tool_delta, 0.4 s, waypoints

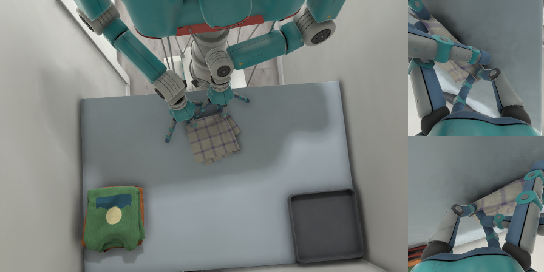R -45 1104 189, 26 90 -36, 63 -43 -64, 1, tips 0 -6 123, 97 0 108, 0 8 123, -99 0 106. L 58 1102 227, 6 87 -49, -35 47 81, 1, tips 0 6 123, 99 0 106, 0 -8 123, -98 0 107. Base. Camera 1932, 0 99 13, 100 0 0

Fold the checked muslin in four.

R501499499500500500499t500504498i503500497m500494497r500500500 L500502499500500500499t500496497i501500499m500506496r500500500
